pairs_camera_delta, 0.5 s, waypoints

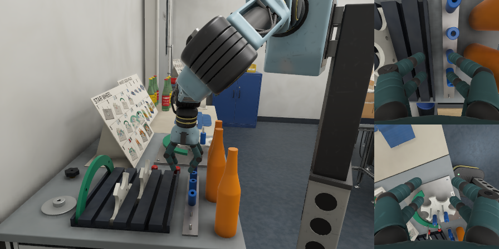R 121 -161 1305, 0 95 30, 93 12 -36, 46, tips 18 -31 131, 19 31 131, -19 31 130, -19 -31 130. L -13 123 791, -7 92 38, 99 11 -9, 36, tips 19 26 131, 19 -26 131, -19 -26 131, -19 25 131. Base. Camera 426, 4 -96 -29

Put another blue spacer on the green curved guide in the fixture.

R: position x=+0 y=+0 z=+0 grip=+1 thumb thumb_x=+0 thumb_y=+0 thumb_z=+0 index index_x=+0 index_y=+0 index_z=+0 middle middle_x=+0 middle_y=+0 middle_z=+0 ring ring_x=+0 ring_y=+0 ring_z=+0 | L: position x=+24 y=+46 z=-83 rotation rx=+3.5 ry=+3.7 rz=+1.5 grip=-1 index index_x=+0 index_y=+1 index_z=+0 middle middle_x=+0 middle_y=+0 middle_z=+0 ring ring_x=+0 ring_y=+0 ring_z=+0 | base forward=+0 left=+0 turn_left=+0.0
